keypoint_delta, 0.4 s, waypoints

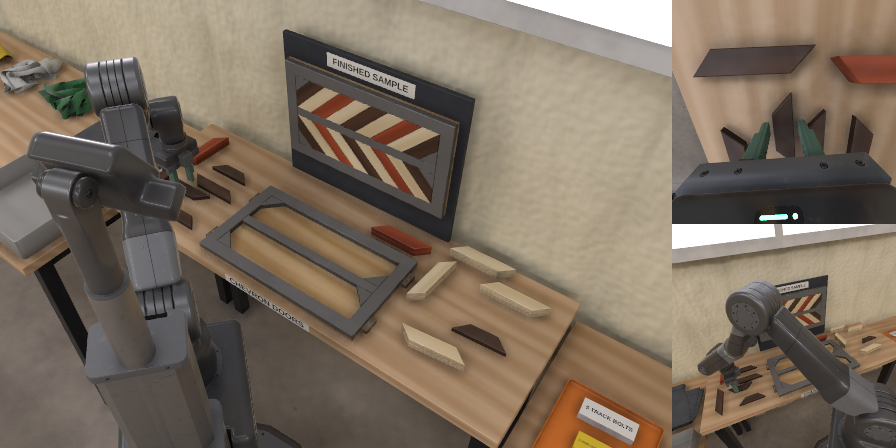R -423 1092 1269, 0 100 0, 58 0 81, 39. Base. Camera 1124, -1 70 71, 100 1 0

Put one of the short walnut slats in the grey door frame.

R500513500 B500500500
